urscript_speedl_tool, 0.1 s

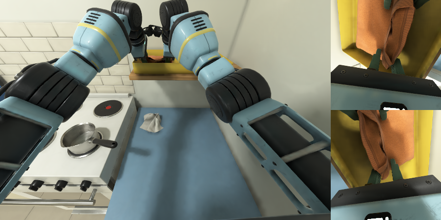R 8 166 570, -8 82 56, 1 -57 82, 25. L -94 169 573, 12 82 56, -3 56 -83, 27. Base. Head -3 40. Camera 1400, 0 64 76, 100 0 0

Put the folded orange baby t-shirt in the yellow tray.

speedl(in_tool([-0.002, -0.003, -0.015, 0.00, 0.00, 0.00]), a=5) # right
rq_move(190) # right
speedl(in_tool([0.000, 0.009, -0.006, 0.00, 0.00, 0.00]), a=5) # left
rq_move(193) # left
set_base([0.000, 0.000, 0.00])
set_head([0.00, 0.00])
